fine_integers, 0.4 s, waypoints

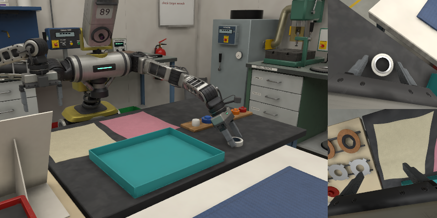R 309 -348 166, 0 0 -100, 0 100 0, 110. L 727 237 18, 52 24 -82, 42 -91 0, 78. Base. Camera 1395 -621 473, -76 58 -30, 61 80 0
30934,-34790,16581,-7,31414,-6,11000,72693,23683,1780,-28093,-6234,-8889,7773,0,0,0

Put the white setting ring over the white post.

30932,-34793,16581,-10,31414,-8,11000,72696,23668,1826,-28094,-6236,-8892,3773,-8,0,0
